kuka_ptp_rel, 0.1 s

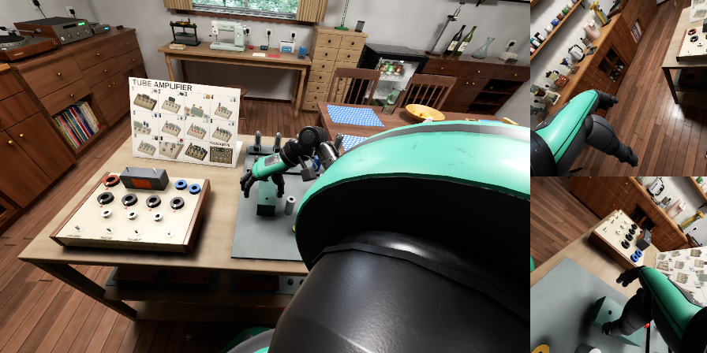R joints -17 26 40 126 67 -92 -45, 325 -381 109, 1 -1 -100, 78 62 0, 81, tips 15 -1 124, 23 95 126, 6 95 125, -10 40 66, -22 39 60. L joints -8 67 66 129 87 -109 18, 310 414 395, 0 0 -100, -100 0 0, 96, tips 15 12 123, 21 -106 124, 4 -106 125, -13 -107 122, -28 -104 102. Torso joints 274. Base. Head -50 40. Camera 95 -65 552, 42 -58 -69, -76 -64 7

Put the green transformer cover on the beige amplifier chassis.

R: GRIP(81.8)
